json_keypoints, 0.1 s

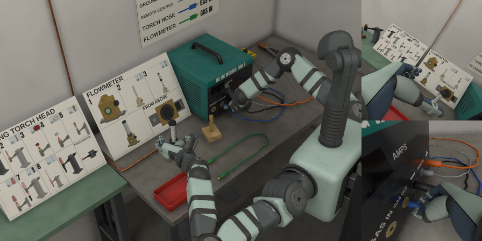R 618 -270 58, 76 10 -64, -14 -94 -31, 2, tips 13 28 104, 14 49 105, 6 37 58, -8 34 52. L 491 202 295, 51 -83 -23, -83 -54 13, 81, tips 13 10 103, 18 -89 104, 3 -89 105, -11 -90 102. Base. Camera -298 1012 1322, 52 -56 -65, -76 -65 -6
{"right": {"points": [525.9, -281.7, 135.0, 619.2, -259.9, 61.8, 616.1, -280.6, 55.0], "thumb": [12.7, 28.4, 104.1], "index": [14.3, 49.3, 105.2], "middle": [5.5, 36.7, 57.7], "ring": [-8.1, 33.6, 51.7]}, "left": {"points": [430.2, 301.7, 323.2, 449.2, 174.8, 301.8, 532.8, 229.3, 289.2], "thumb": [12.6, 10.3, 103.3], "index": [17.8, -89.0, 104.3], "middle": [3.4, -89.5, 105.3], "ring": [-10.6, -90.1, 102.1]}, "base": [0.0, 0.0, 0.000]}

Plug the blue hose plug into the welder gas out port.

{"right": {"points": [531.3, -283.9, 141.3, 620.6, -260.8, 63.8, 617.8, -279.6, 57.6], "thumb": [13.7, 38.5, 101.1], "index": [14.9, 38.3, 101.3], "middle": [5.5, 36.6, 56.1], "ring": [-8.1, 33.6, 49.7]}, "left": {"points": [430.1, 301.9, 323.3, 449.2, 175.0, 301.8, 532.8, 229.5, 289.3]}, "base": [0.1, 0.0, 0.000]}
